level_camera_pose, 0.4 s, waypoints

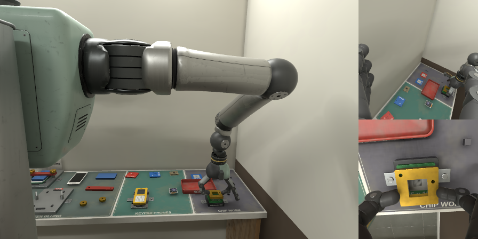R 156 463 792, -1 100 9, 100 0 9, 46, tips 0 -33 129, 23 88 141, 0 31 131, -23 82 143. L -267 -16 897, 84 21 49, 52 -11 -85, 126, tips 0 76 145, 23 -74 147, 0 -74 147, -23 -74 147. Base. Camera 500, 0 20 98, 100 -2 0
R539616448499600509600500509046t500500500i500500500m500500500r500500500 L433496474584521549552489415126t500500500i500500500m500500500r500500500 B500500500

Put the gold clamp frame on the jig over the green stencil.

R539616448502599510600498508031t500504498m500495498
